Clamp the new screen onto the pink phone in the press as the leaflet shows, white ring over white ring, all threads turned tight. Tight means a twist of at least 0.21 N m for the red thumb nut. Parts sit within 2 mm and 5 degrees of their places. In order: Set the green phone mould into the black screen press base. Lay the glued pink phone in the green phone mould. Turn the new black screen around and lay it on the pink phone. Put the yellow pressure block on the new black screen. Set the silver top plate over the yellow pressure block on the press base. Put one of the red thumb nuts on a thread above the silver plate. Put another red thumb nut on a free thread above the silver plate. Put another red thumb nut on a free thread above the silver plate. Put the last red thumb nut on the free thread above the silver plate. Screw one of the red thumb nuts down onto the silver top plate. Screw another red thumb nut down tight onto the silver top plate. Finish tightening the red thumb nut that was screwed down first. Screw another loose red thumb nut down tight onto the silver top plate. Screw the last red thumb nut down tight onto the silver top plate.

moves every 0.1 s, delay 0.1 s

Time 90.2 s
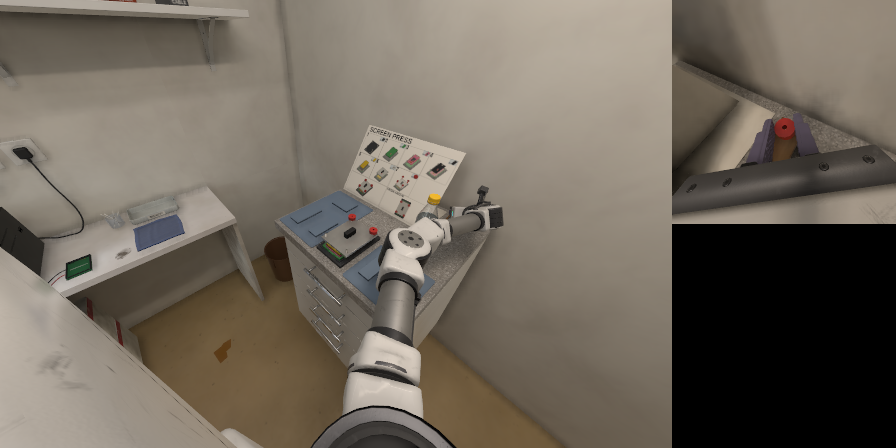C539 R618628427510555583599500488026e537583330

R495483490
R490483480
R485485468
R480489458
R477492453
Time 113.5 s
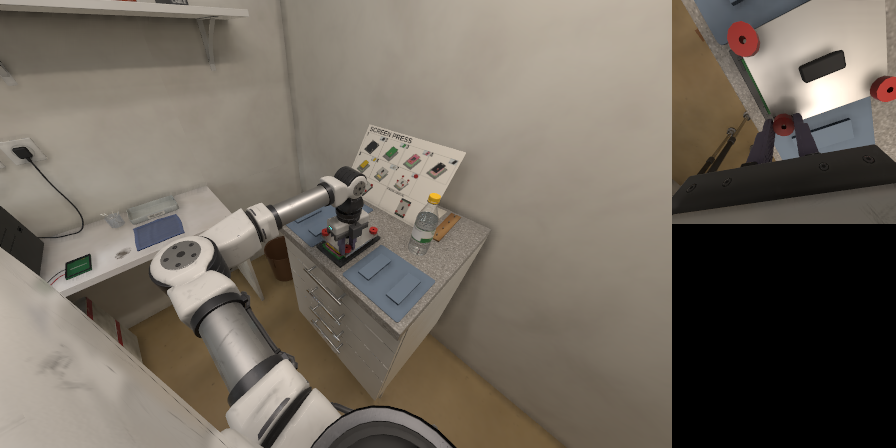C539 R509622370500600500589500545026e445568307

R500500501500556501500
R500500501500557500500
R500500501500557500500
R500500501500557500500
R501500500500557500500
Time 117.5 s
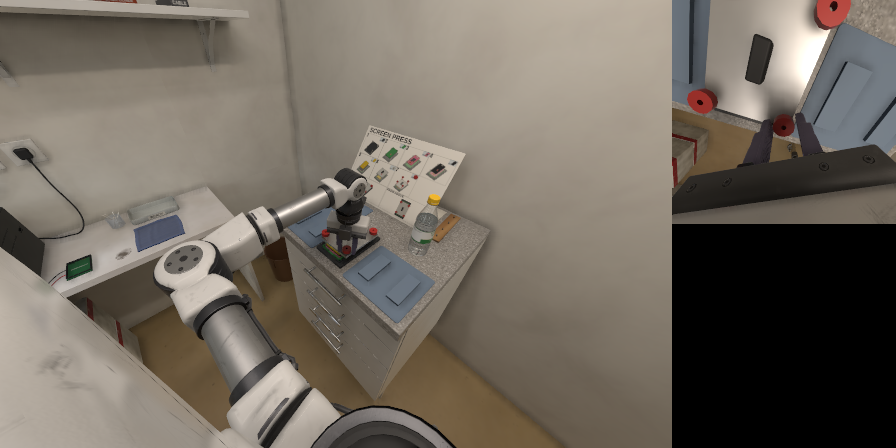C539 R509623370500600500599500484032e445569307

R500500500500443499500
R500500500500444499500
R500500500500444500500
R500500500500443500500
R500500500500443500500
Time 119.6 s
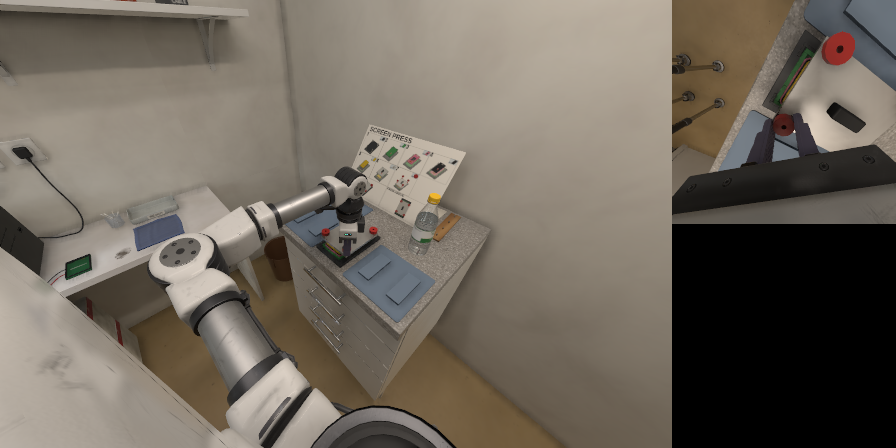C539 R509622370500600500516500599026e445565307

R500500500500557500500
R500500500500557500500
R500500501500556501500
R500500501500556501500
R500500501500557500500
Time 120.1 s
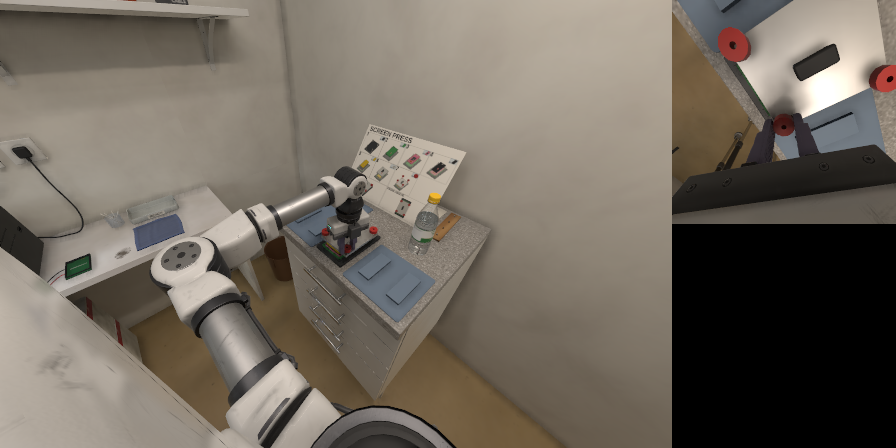C539 R509622370500600500593500536026e445567307

R500500501500557500500
R500500501500557501500e500507501
R500500501500557501500
R501500501500557500500
R501500501500556500500
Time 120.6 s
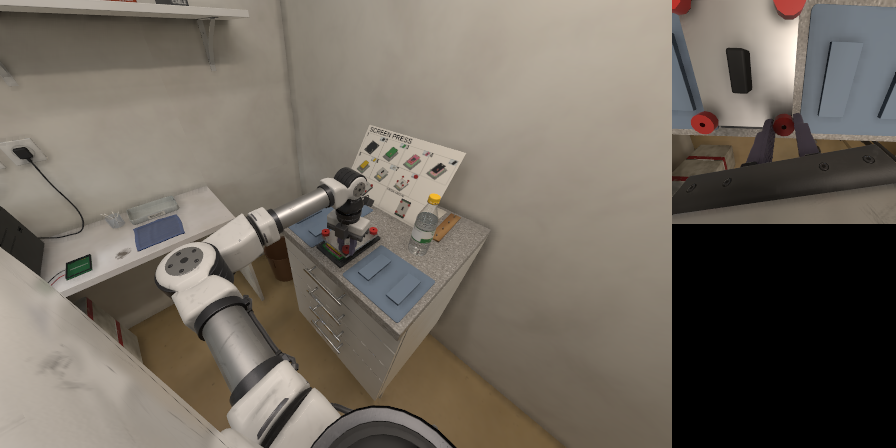C539 R509622370500600500578500438026e445571307

R501500501500556500500
R501500501500557500500
R501500500500557500500
R501500500500557500500
R501500500500557500500
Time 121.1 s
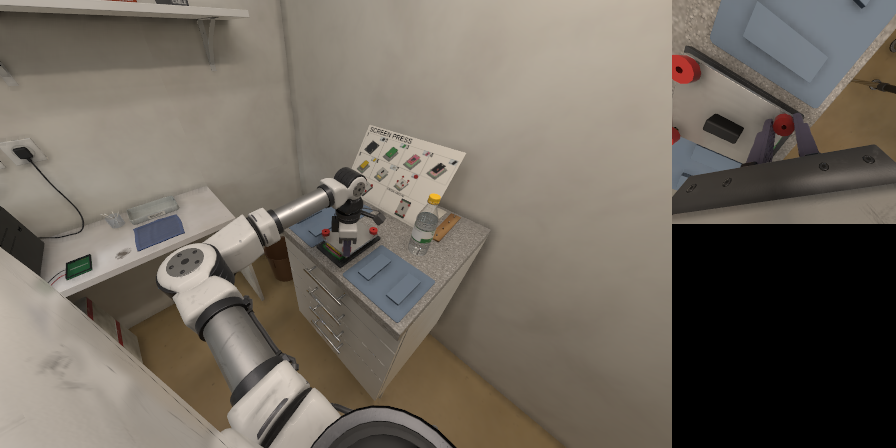C539 R509622370500600500486500401026e445572307

R501500500500557500500
R501500500500557500500e501504501
R501500500500557500500
R501500500501557501500
R500500500501557501500
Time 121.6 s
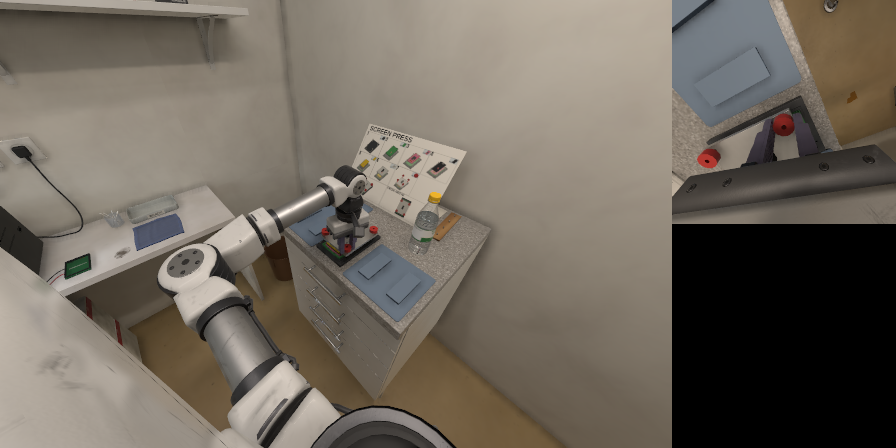C539 R509621370500600500407500462026e445572307

R500500500500557500500
R500500500499556500500
R500500500500553501510
R500500500500536501505
R500500500500512500500
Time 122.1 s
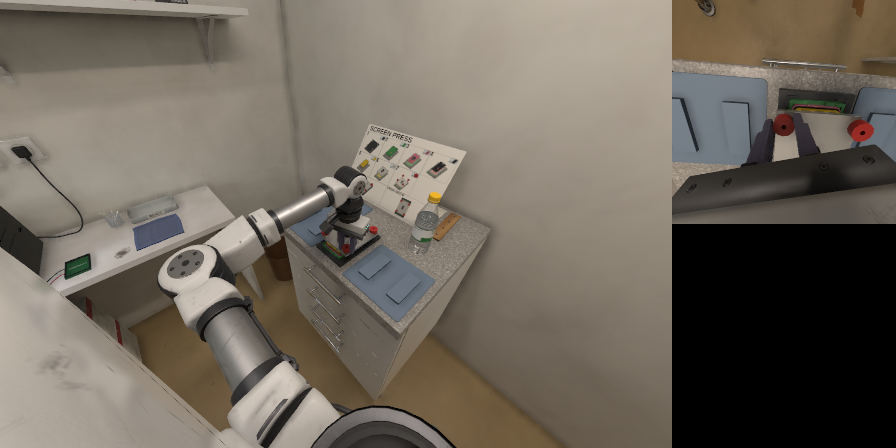C539 R509621370500600500418500557026e445572307

R500500500500481500500
R500500500500457500500e501500501
R500500500500446500500
R500500500500444500500
R500500500500443500500
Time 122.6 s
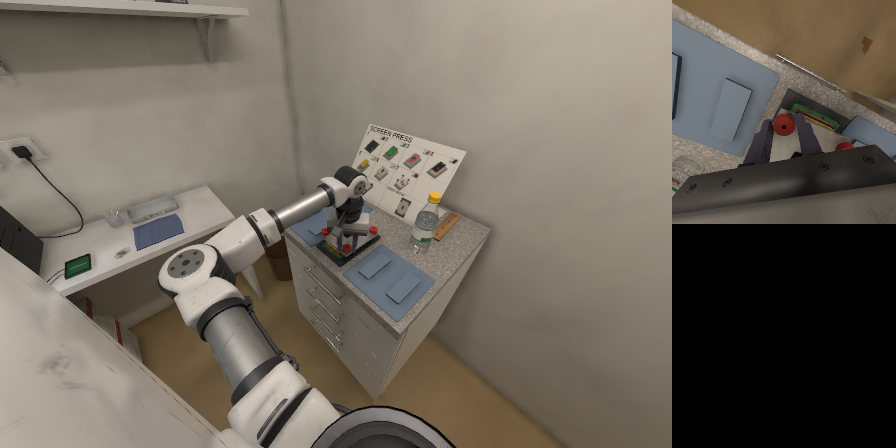C539 R509621370500600500400500504031e445572308

R500500500500443499500e500500500
R500500500500443499500
R500500500500443500500
R500500500500443500500e500499500
R500500500500444500500
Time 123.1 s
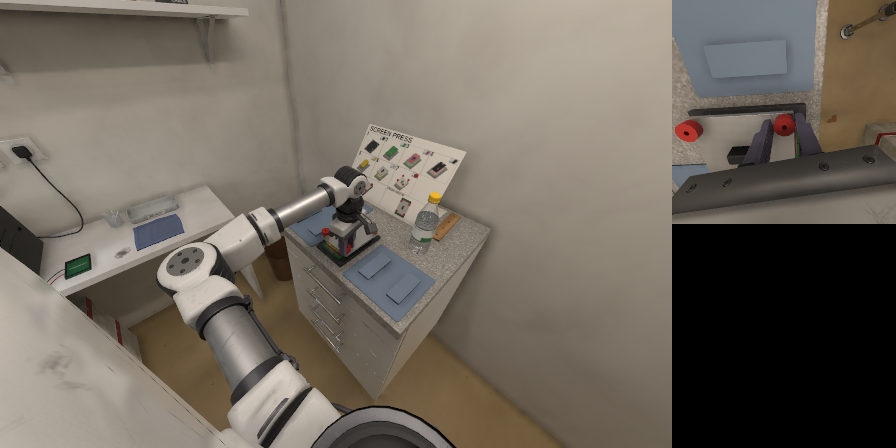C539 R509622370500600500446500416031e445571308

R500500500500444500500
R500500500501443500500
R500500500501443499500e499499499
R500500500500443499500
R500500500500444499500
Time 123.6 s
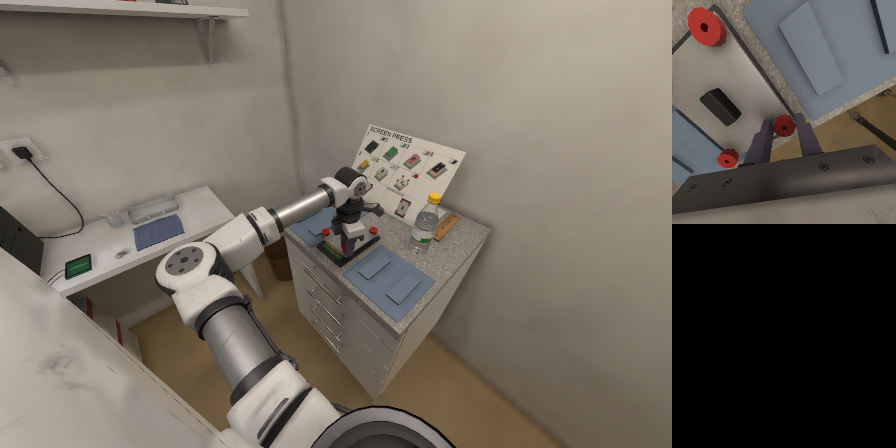C539 R509622370500600500546500411031e445571307

R500500500500444500500
R500500500500443500500e500499500
R500500500500443500500
R500500500500443500500
R500500500500444500500
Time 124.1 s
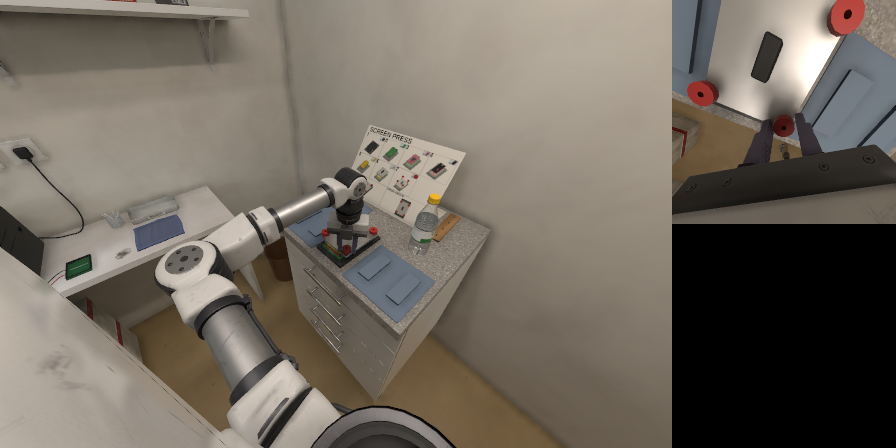C539 R509622370500600500600500494031e445570307

R500500500500444499500
R500500500500443499500
R500500500500443500500e499499499
R500500500500443500500
R500500500500443500500
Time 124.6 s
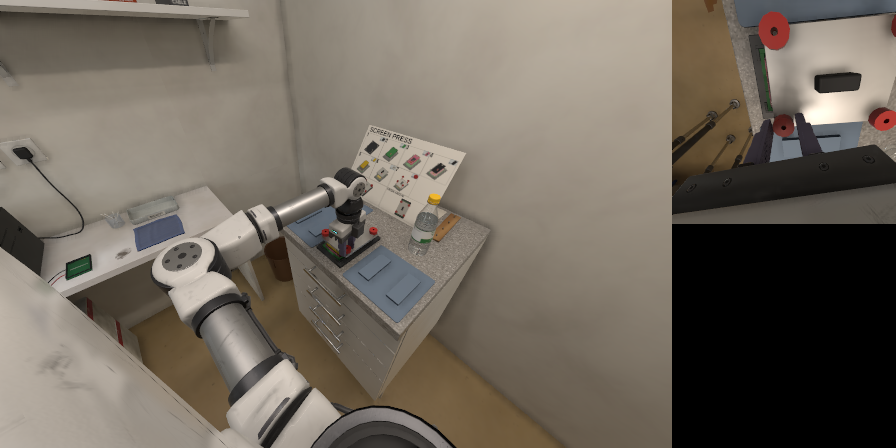C539 R509623370500600500555500583031e445568307

R500500500500444500500
R500500500500444500500
R500500500500447500484
R500500500500464500500
R500500500500484500500
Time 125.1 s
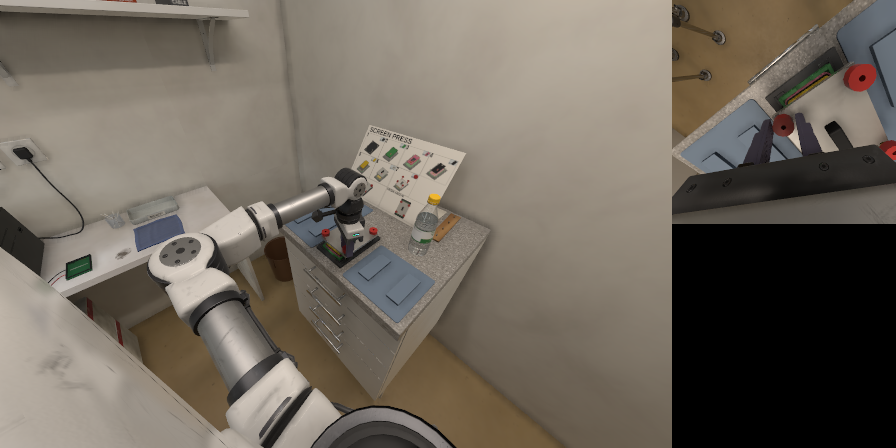C539 R509623370500600500461500592031e445565307

R500500500500495500500
hold
hold
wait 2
R500500500500524500500e499507500
R500500500500547500500
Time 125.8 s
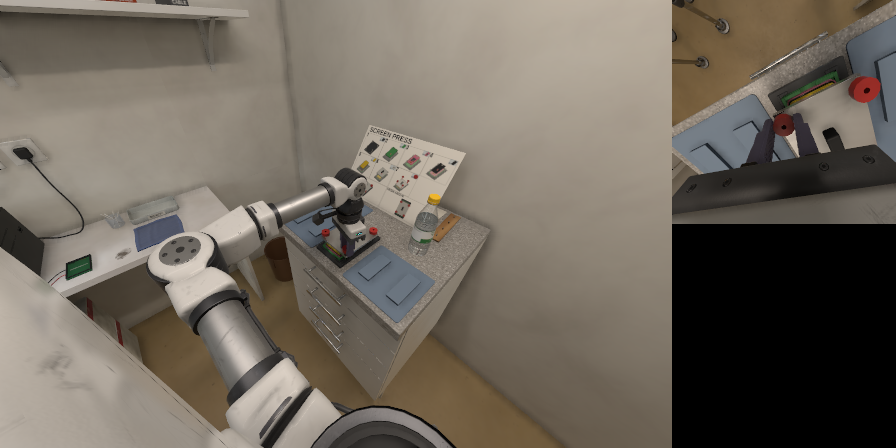C539 R509623370500600500454500589026e445565307

R500500500500556500500
R500500500500556500500
R500500500500556500500
R500500500500557501500
R500500501500557501500
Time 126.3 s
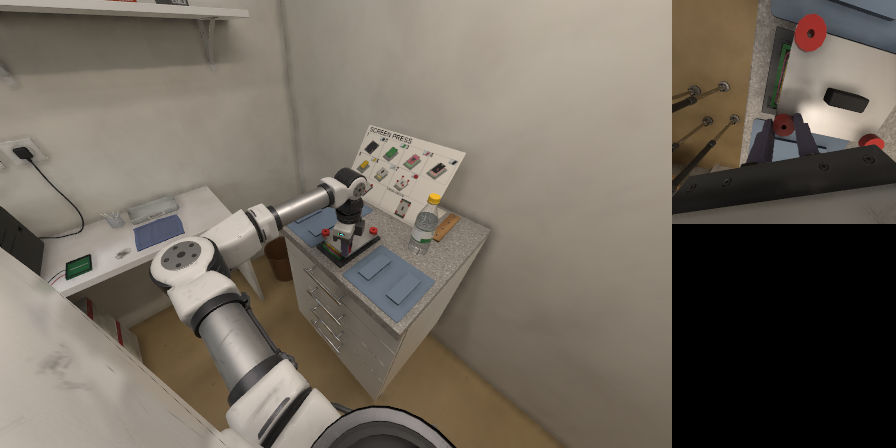C539 R509623370500600500545500589026e445567307

R500500501500557500500
R500500501500557500500e500508501
R500500501500557500500
R500500501500556500500
R500500501500556501500
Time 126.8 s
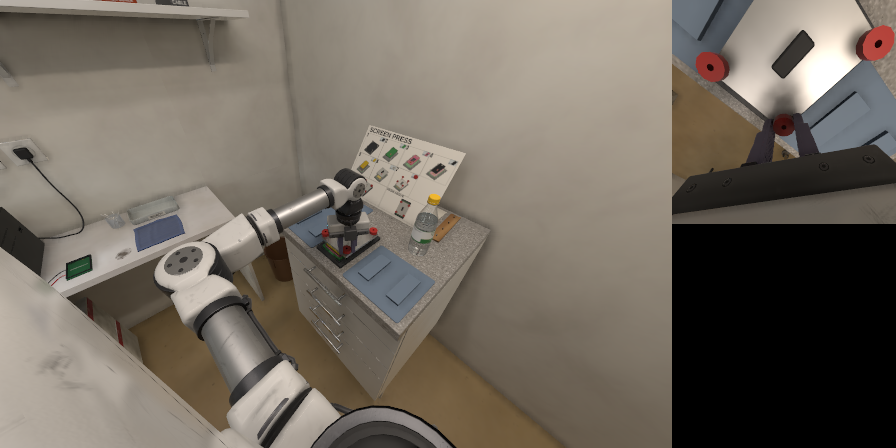C539 R509623370500600500600500505026e444571307

R500500501500557501500
R501500501500557500500
R501500501500557500500
R501500501500557500500
R501500501500557500500e501504501
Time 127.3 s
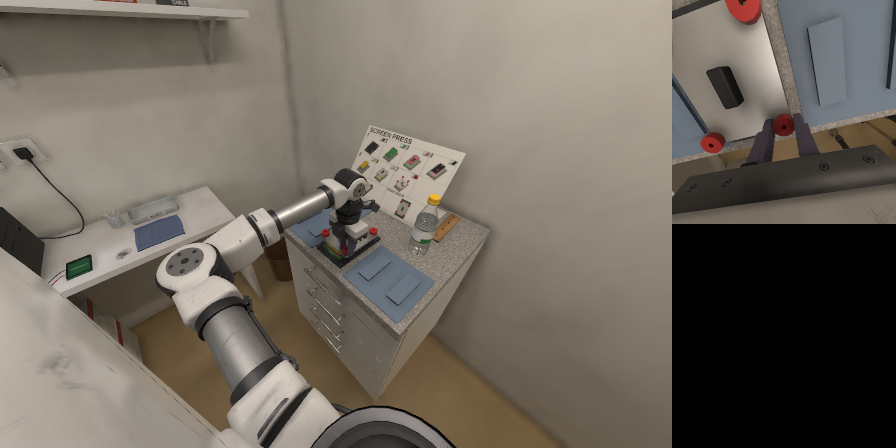C539 R509623370500600500555500417026e445571307

R501500501500557500500
R501500500501557500500
R501500500501556500500
R501500500500556500500
R501500500500557501500
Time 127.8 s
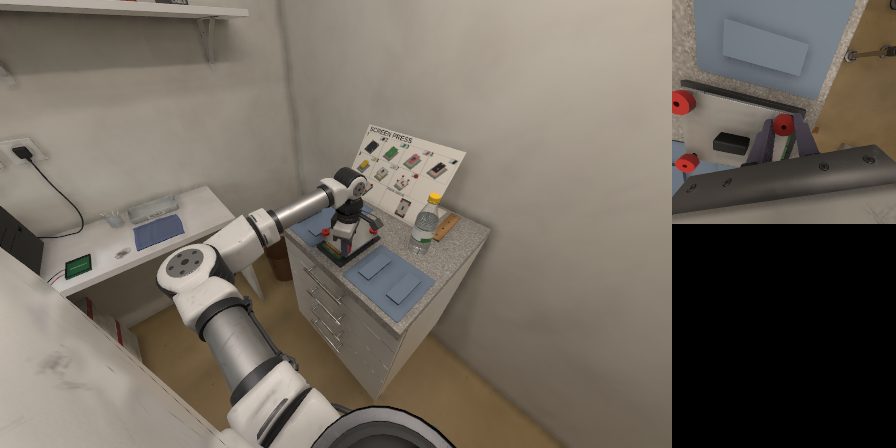C539 R509622370500600500456500410026e445572307

R501500500500557501500
R501500500500557500500e501504501
R501500500500557500500
R500500500500557500500
R500500500500557501500
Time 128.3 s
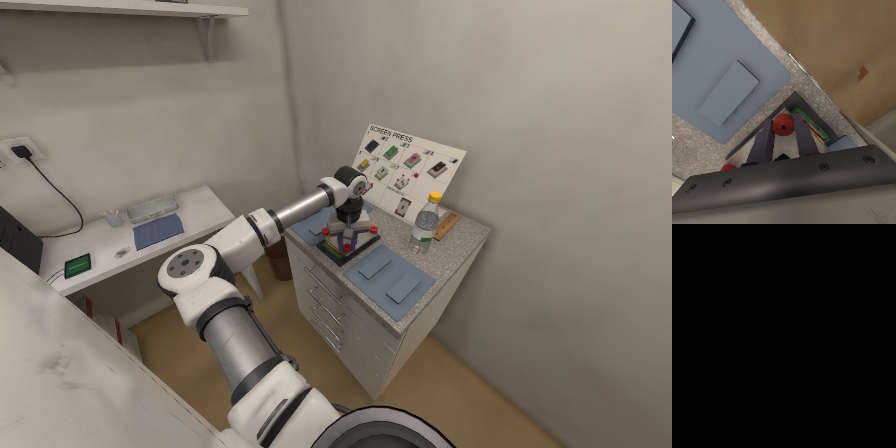C539 R509621370500600500400500492026e445572307

R500500500500553501510
R500500500500535501505
R500500500500512501500
R500500500500482500500
R500500500500457500500
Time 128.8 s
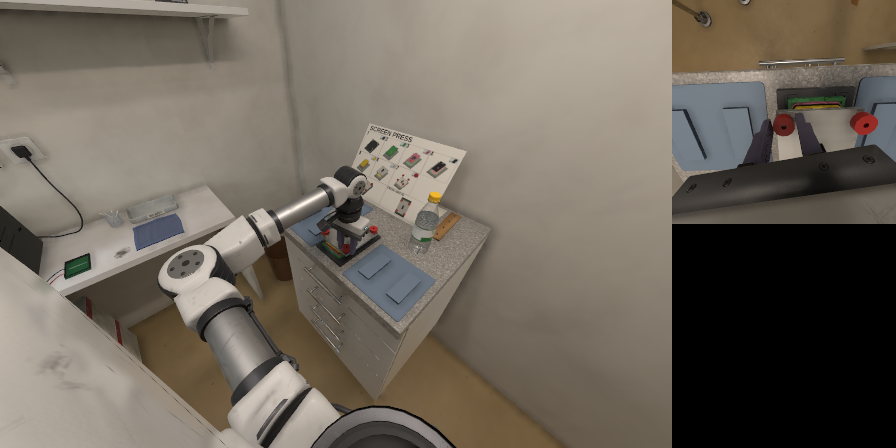C539 R509621370500600500420500560036e445572308

R500500500500445500500e499501500
R500500500500444500500
R500500500500444500500
R500501500500443499500
R500500500500443499500
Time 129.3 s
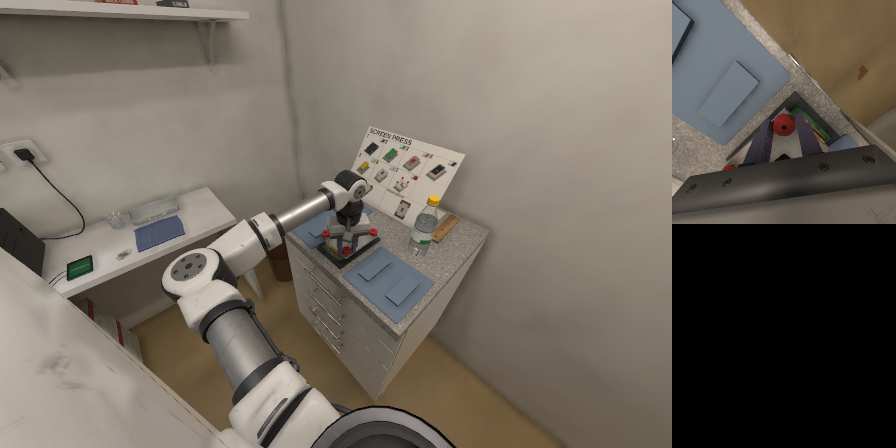C539 R509624370500600500404500473031e445575308

R500500500500443500500
R500499500500443500500
R500499500500444500500
R500500500500444500500
R500500500501443500500e499502499
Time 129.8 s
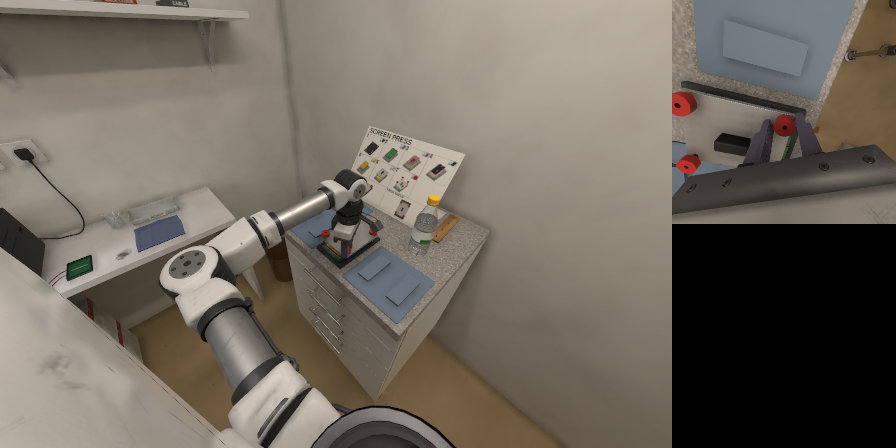C539 R509624370500600500475500403031e445573308

R500500500501443499500
R500500500500443499500
R500499500500443500500
R500500500500444500500
R500501500500444499500
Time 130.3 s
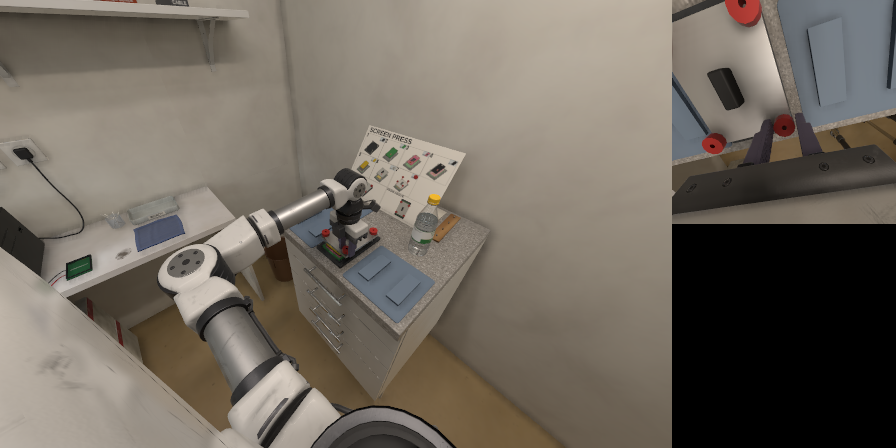C539 R509623370500600500571500430031e445572308

R500501500500443499500
R500500500500443500500
R500499500500443500500
R500500500500443500500
R500500500500444500500e499500499
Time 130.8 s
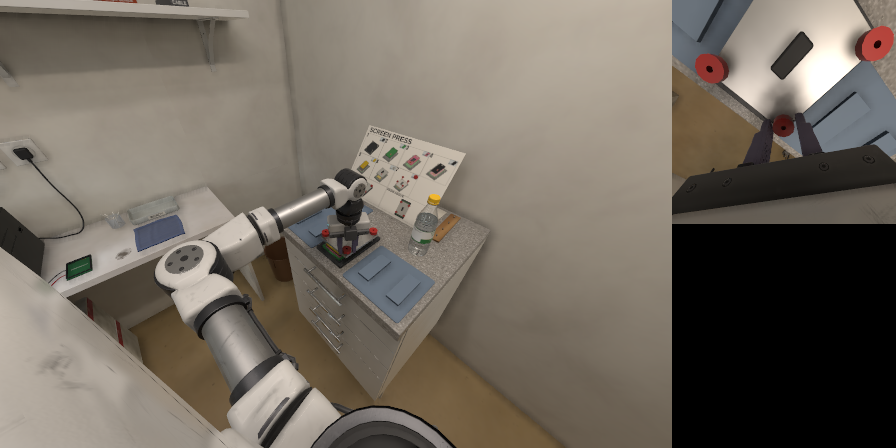C539 R509623370500600500593500535031e445569307

R500500500500444500500
R500500500500443500500
R500500500500443500500
R500500500501444500500
R500500500501444500500
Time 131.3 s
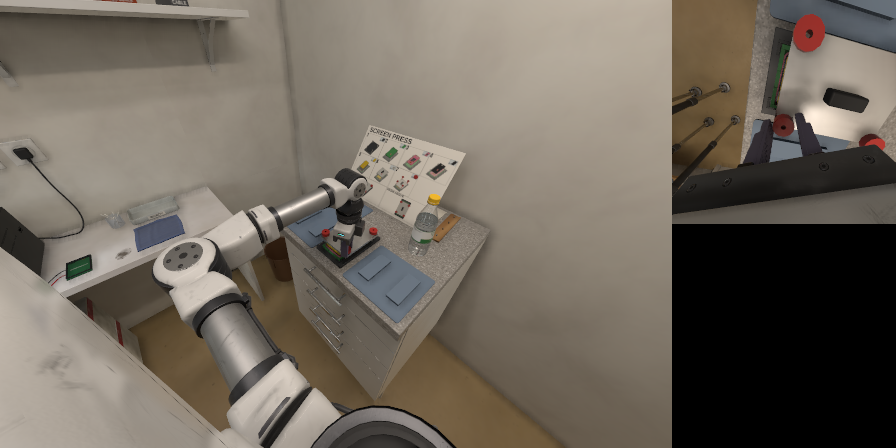C539 R509623370500600500527500596031e445568307

R500500500500447499484
R500500500500464499500
R500500500500484500500
R500500500500495500500
hold
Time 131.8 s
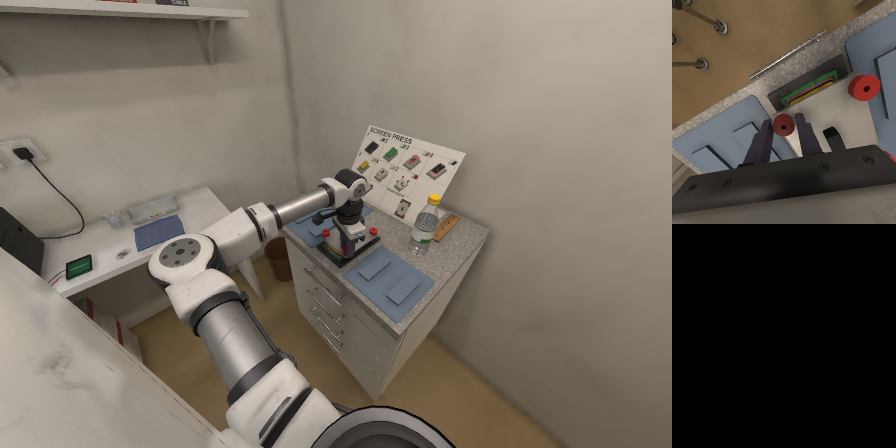C539 R509623370500600500455500589031e445565307

hold
hold
hold
hold
hold
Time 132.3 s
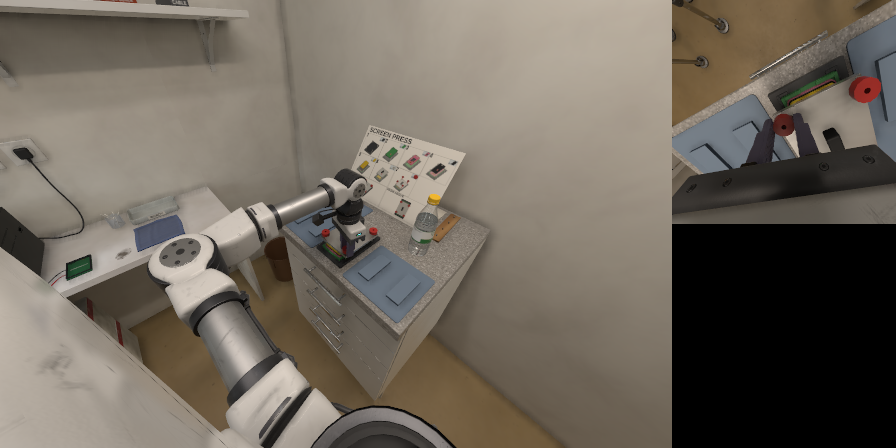C539 R509623370500600500454500589026e445566307

R500500500500523500500
R500500500500547501500e500508501
R500500500500556501500
R500500500500556500500
R500500500500557500500
